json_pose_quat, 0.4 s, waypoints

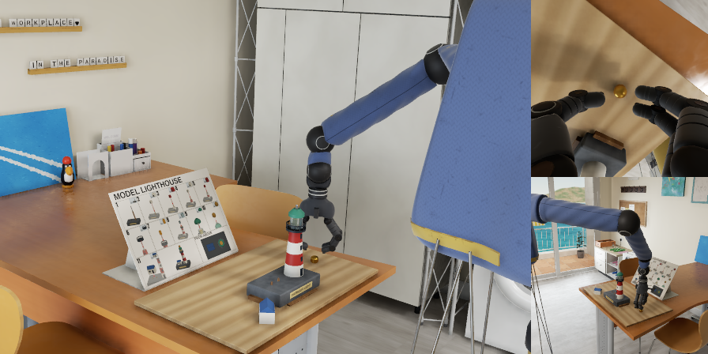R 778 -353 58, 0 0 -100, -82 -57 0, 43, tips 0 -33 158, 15 32 160, -15 32 160. Base. Camera -431 1226 834, 65 -71 -26, -73 -68 4
{"arm": {"position": [0.778, -0.353, 0.058], "rotation": [0.001, 0.887, -0.462, 0.000], "gripper": 0.043, "thumb": [0.000, -0.033, 0.158], "index": [0.015, 0.032, 0.160], "middle": [-0.015, 0.032, 0.160]}, "base": [0.000, 0.000, 0.000]}

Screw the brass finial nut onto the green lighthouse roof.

{"arm": {"position": [0.778, -0.352, 0.051], "rotation": [0.001, 0.887, -0.462, 0.002], "gripper": 0.041, "thumb": [0.000, -0.031, 0.158], "middle": [-0.015, 0.031, 0.160]}}
